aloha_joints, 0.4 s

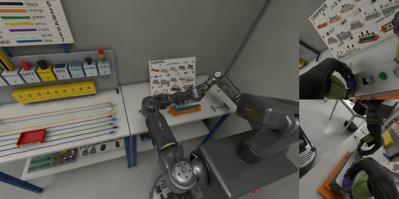R joints 62 37 -41 73 94 -99 -66, 517 -220 97, -2 0 -100, -11 99 0, 20, tips 15 28 125, 24 63 125, 7 63 125, -10 41 57, -21 41 52. L joints 90 5 -93 89 53 -93 100, 519 -48 97, 1 -1 -100, -96 -28 0, 19, tips 14 -29 124, 24 -63 125, 6 -63 125, -10 -41 57, -21 -40 52. Torso joints 351. Base. Camera -40 387 815, 65 -24 -72, -29 -96 7
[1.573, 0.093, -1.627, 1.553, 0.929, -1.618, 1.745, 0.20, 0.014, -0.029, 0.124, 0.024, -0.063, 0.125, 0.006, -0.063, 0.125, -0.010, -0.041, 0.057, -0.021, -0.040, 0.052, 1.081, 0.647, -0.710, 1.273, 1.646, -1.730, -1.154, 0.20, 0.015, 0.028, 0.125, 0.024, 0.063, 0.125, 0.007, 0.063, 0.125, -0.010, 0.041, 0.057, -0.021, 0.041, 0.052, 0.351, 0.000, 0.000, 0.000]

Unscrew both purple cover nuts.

[1.573, 0.066, -1.626, 1.521, 0.935, -1.664, 1.787, 0.27, 0.014, -0.026, 0.125, 0.024, -0.066, 0.125, 0.006, -0.067, 0.125, -0.009, -0.040, 0.058, -0.021, -0.040, 0.052, 1.094, 0.632, -0.716, 1.242, 1.656, -1.762, -1.212, 0.29, 0.015, 0.026, 0.125, 0.024, 0.067, 0.126, 0.007, 0.068, 0.125, -0.010, 0.040, 0.058, -0.021, 0.040, 0.053, 0.351, 0.000, 0.000, 0.000]
